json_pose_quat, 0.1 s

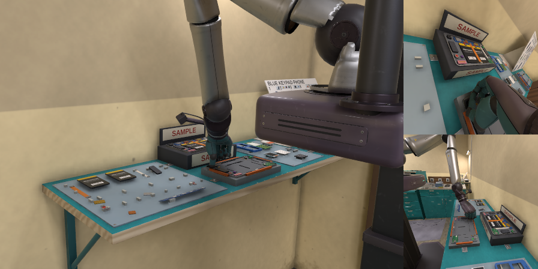R 496 -100 15, 0 0 -100, 63 -78 1, 0, tips 18 43 103, 19 54 105, 6 44 70, -10 40 62, -21 40 56. Base. Camera -255 677 355, 70 -68 -21, -69 -72 3
{"arm": {"position": [0.496, -0.100, 0.015], "rotation": [0.002, 0.942, 0.335, 0.002], "gripper": 0.000, "thumb": [0.018, 0.043, 0.103], "index": [0.019, 0.054, 0.105], "middle": [0.006, 0.044, 0.070], "ring": [-0.010, 0.040, 0.062], "little": [-0.021, 0.040, 0.056]}, "base": [0.000, 0.000, 0.000]}

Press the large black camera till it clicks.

{"arm": {"position": [0.493, -0.101, 0.027], "rotation": [0.000, 0.942, 0.336, 0.000], "gripper": 0.001, "thumb": [0.021, 0.056, 0.096], "index": [0.022, 0.040, 0.097], "middle": [0.006, 0.044, 0.067], "ring": [-0.010, 0.040, 0.059], "little": [-0.021, 0.040, 0.054]}}
